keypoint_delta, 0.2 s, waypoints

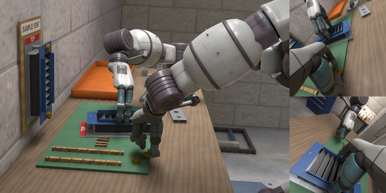R -53 442 1393, -3 100 -1, 12 -1 -99, 97, tips 21 0 153, 30 117 155, 6 118 154. L 27 489 1166, 0 100 3, 47 3 -88, 17, tips 24 -32 133, 26 -84 135, 8 -54 93. Base. Camera 512, 1 26 96, 100 -5 0

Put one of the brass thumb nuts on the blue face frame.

R498510499503499488500501517t501529500i500482501m500490500 L498509499502500496497500503t500500500i500500500m500500500 B500500500
